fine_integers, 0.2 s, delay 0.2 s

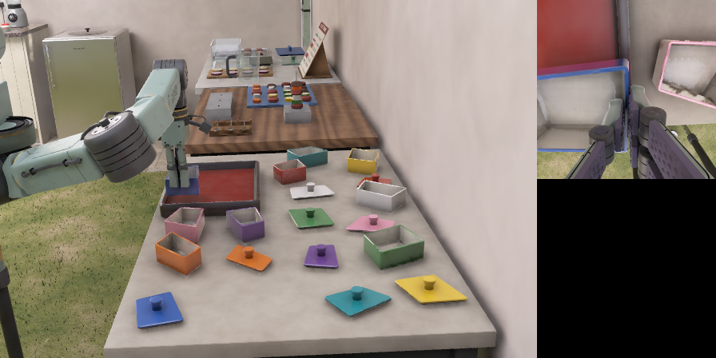R 564 133 918, 0 -1 -100, -13 -99 1, 3. Base. Camera 662 -1219 1409, 8 93 -35, 99 -9 -4
56388,13263,91785,31264,-1977,-44,338,0,0,0

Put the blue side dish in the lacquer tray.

55931,14199,90718,31426,-1162,-17,0,-1,0,0
